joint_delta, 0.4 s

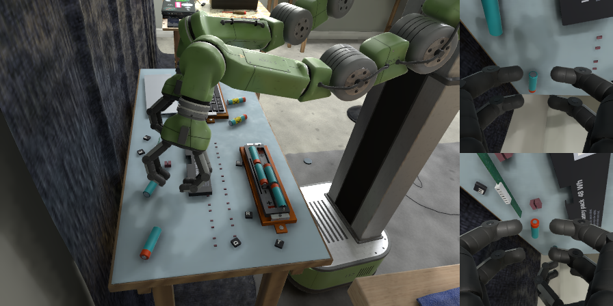R joints -21 37 22 42 41 -86 -108, 694 112 75, 33 43 -84, -87 48 -10, 27, tips 19 -22 131, 18 21 130, -18 21 131, -18 -21 131. L joints 0 30 28 45 13 -102 8, 712 271 71, 32 32 -89, -90 41 -17, 27, tips 19 22 131, 18 -22 130, -18 -22 131, -18 22 130. Torso joints 694. Base. Camera 747 710 522, -25 -73 -63, -96 27 7

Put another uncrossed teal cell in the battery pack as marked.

R502493506506504495501499t500500500i500500500m500500500r500501500 L496495503504496497504500t500500500i500500500m500500500r500500500 B540569500
